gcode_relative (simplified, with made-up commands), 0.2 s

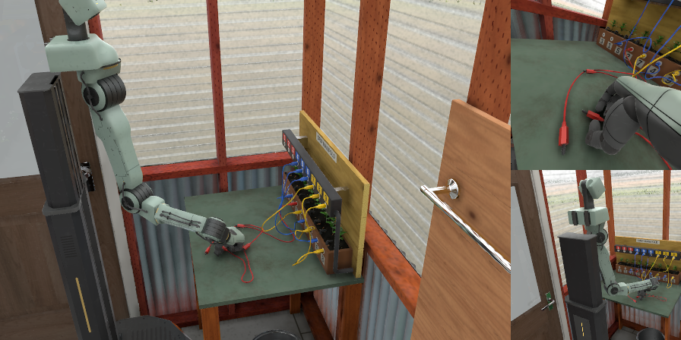R 450 -108 -2, -18 29 -94, 83 55 1, 11, tips 22 35 128, 23 78 130, 8 53 89, -13 48 80. Base. Camera 287 -1622 1121, 17 88 -45, 98 -20 -2

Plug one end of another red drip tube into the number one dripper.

G91 G1 X0.1 Y-0.1 Z-0.7 A0.0 B0.0 C0.0 S11.2
M100 (thumb) 1.1 0.5 0.2
